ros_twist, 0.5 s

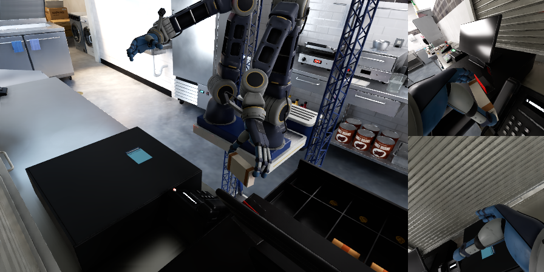R 581 -155 422, 42 90 -14, 89 -44 -15, 81, tips 13 -10 103, 18 89 104, 3 90 105, -11 90 102. L 612 297 229, 49 -10 -86, -24 -97 -3, 81, tips 10 9 102, 18 -99 98, 3 -86 104, -11 -100 96. Camera 1062 593 634, -61 -59 -53, -71 70 4

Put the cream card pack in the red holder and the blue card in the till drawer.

right_twist: {linear: {x: 0.000, y: 0.000, z: 0.000}, angular: {x: 0.00, y: 0.00, z: 0.00}}
right_gripper: {position: 0.081}
right_thumb: {thumb_x: 0.000, thumb_y: 0.000, thumb_z: 0.000}
right_index: {index_x: 0.000, index_y: 0.000, index_z: 0.000}
right_middle: {middle_x: 0.000, middle_y: 0.000, middle_z: 0.000}
right_ring: {ring_x: 0.000, ring_y: 0.000, ring_z: 0.000}
left_twist: {linear: {x: 0.067, y: 0.161, z: -0.015}, angular: {x: -0.01, y: 0.00, z: 0.04}}
left_gripper: {position: 0.075}
left_thumb: {thumb_x: 0.000, thumb_y: 0.000, thumb_z: 0.000}
left_index: {index_x: 0.000, index_y: 0.000, index_z: 0.000}
left_middle: {middle_x: 0.000, middle_y: 0.000, middle_z: 0.000}
left_ring: {ring_x: 0.000, ring_y: 0.000, ring_z: 0.000}
